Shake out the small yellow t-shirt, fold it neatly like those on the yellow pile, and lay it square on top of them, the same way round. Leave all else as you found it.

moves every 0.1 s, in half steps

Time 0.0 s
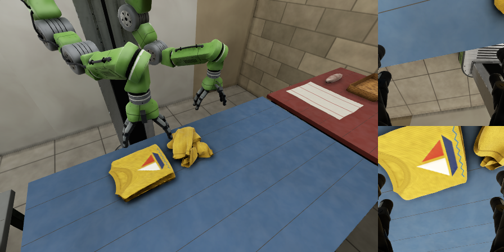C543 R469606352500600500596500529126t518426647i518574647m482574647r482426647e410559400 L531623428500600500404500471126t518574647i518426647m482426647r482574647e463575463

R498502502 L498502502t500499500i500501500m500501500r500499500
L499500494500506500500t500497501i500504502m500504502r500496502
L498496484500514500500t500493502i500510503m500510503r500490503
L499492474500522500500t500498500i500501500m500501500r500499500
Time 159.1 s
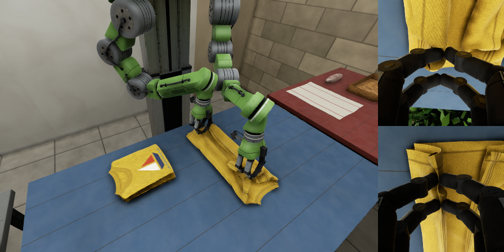C543 R519639397500600500583500555000t519491644i518505643m482507643r482492644e449598422 L561635337512597479583502556000t518510644i518495642m482495643r482504642e544589424

R524520517 L532528522504500500500
R519522512 L524532519
R515524510 L520534514502498500500
R511526509 L515532512
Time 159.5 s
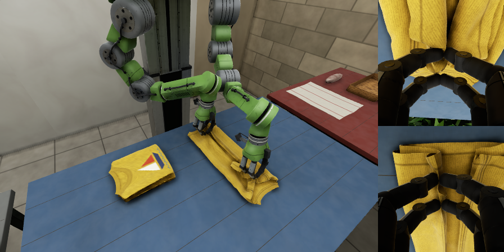C543 R523644400500600500583500555000t519491644i518505643m482507643r482492644e452601421 L566641340511598481582501557000t518510644i518495642m482495643r482504642e546592427

R507524507 L511530507502500500500
R504522504 L505530507
R502520502 L504526502
L502516502
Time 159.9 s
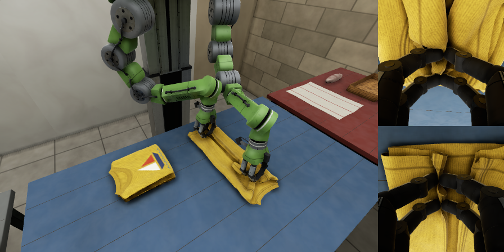C543 R524648400500600500583500555000t519491644i518505643m482507643r482492644e452603421 L567647341511598482582501557000t518510644i518495642m482495643r482504642e547593428

R500504502
L498500502
L498502502
hold
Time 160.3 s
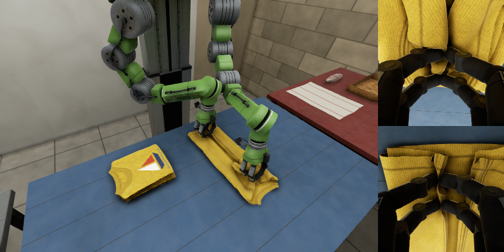C543 R524649401500600500583500555000t519491644i518505643m482507643r482492644e452603421 L567647341511598482582501557000t518510644i518495642m482495643r482504642e547593428

L500502500500500502500
hold
L500500502
hold
hold
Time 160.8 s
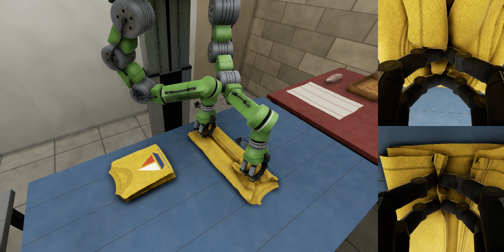C543 R524649401500600500583500555000t519491644i518505643m482507643r482492644e452603421 L567647341510598482582502557000t518510644i518495642m482495643r482504643e547593428

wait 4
Rr500535477 Lt500476486i500530480m500531480r500470480
R502500502t500516491i500478487m500475486r500526485 L502500502t500483491i500522487m500522487r500478487
Rt500501499i500498499m500496498r500505497 Lt500498499i500502499m500502499r500499499
R502500502t500494502i500509503m500507503r500493502 Lt500505502i500490504m500491503r500510503
Rt500488502i500517504m500515503r500486502 Lt500512502i500483504m500485503r500516503
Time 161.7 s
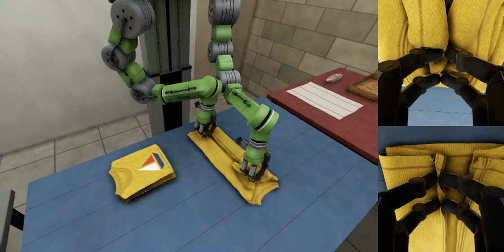C543 R524648401500600500583500555006t519488645i518509644m482510645r482489645e452603421 L568647341510598482582502557006t518512645i518491644m482491644r482510644e547593428

R500502502t500487502i500518504m500516503r500485502 Lt500512502i500482504m500486503r500514503
Rt500493501i500509501m500509501r500492501 Lt500507501i500491502
Rt500499500i500502500m500502500 Lt500501500i500497500
Rt500501500r500501500 Li500501500
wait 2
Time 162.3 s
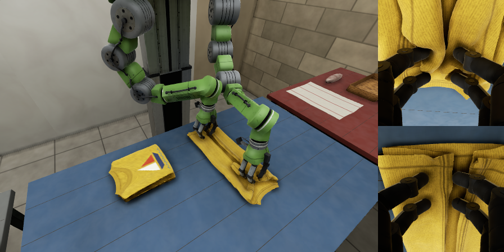C543 R524648401500600500583500555027t519479646i518521646m482522646r482479646e452603421 L568647341510598482582502557026t518521647i518479647m482479647r482521647e547593428

hold
R500490502 L500490500i500499500
R500478502t500499500i500501500m500501500r500499500 L502478498t500501500m500499500r500501500
R500472502 L502470496
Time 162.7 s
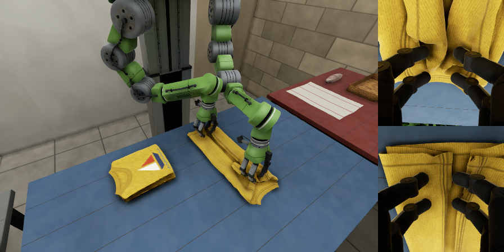C543 R524645401500600500583500555028t519478646i518521646m482522646r482479646e452602421 L568644341510598482582502557027t518522647i518478647m482479647r482521647e547592428

R500472500 L503470494t500501500i500499500m500499500r500501500
R500474500i500501500r500499500 L503470494m500499500r500501500
R500474502t500499500i500501500m500501500r500499500 L502472498t500501500i500499500m500499500r500501500
R498476502500496500500r500499500 L502476500502504500500m500499500r500501500
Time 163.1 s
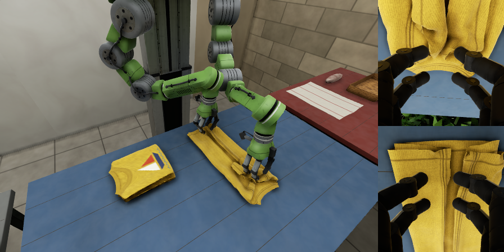C543 R524639401500600500583500556030t519477646i518523647m482523647r482478646e453599421 L568637340510598482583502556029t518523647i518478647m482478647r482523647e548590426

R498478500498492500500t500498500i500502500m500501500r500498500 L504480500502510498500t500502500i500498500m500498500r500502500
R499480492498482500500t500499500i500501500m500501500 L508484503502520498500t500501500
R500482482498472500500t500499500i500502500m500502500r500498500 L513484506504528498500t500501500m500498500
R502482468498466500500t500499500i500501500 L521486510506532497500t500501500r500501500
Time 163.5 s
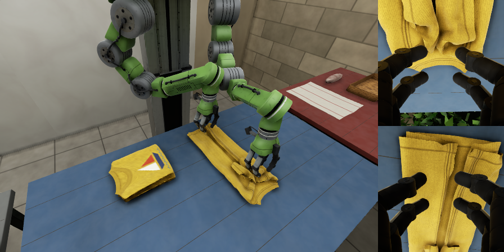C543 R524634398501600499573500568033t519476646i518524647m482524647r482476646e454596421 L571633340509598483591499542032t518524647i518476647m482476647r482524647e549588425

R501482458496466500500t500498500i500502500m500502500r500499500 L527486513506534497500t500502500i500498500m500499500r500501500
R502482448496466500500i500501500r500499500 L534488516506536497500m500499500r500501500
R503484438496466500500i500502500r500498500e519474490 L538488518506538497500m500498500r500502500e510500499
R506486430496464500500t500499500i500501500m500501500 L540490521508538497500t500501500e521504494
